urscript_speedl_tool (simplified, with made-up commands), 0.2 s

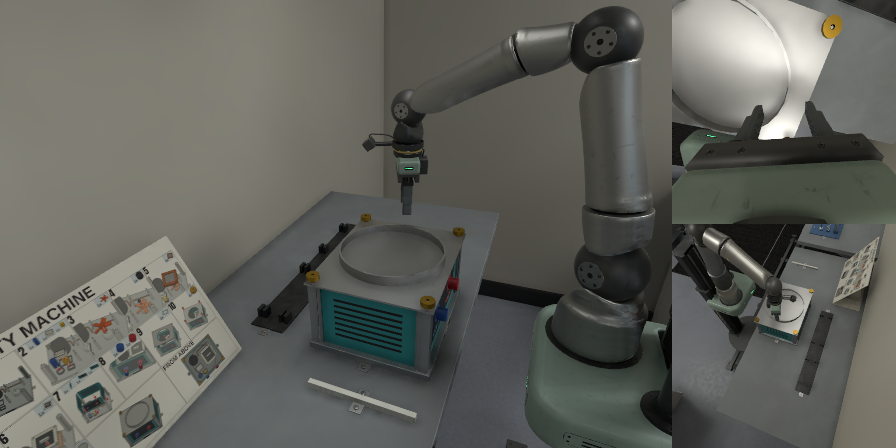R 147 413 927, 0 100 0, 8 0 100, 60. Base. Camera 671, -2 44 90, 100 5 0

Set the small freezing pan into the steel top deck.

speedl(in_tool([-0.150, -0.057, -0.113, 0.00, 0.00, 0.00]), a=5)
rq_move(118)
set_base([0.000, 0.000, 0.00])
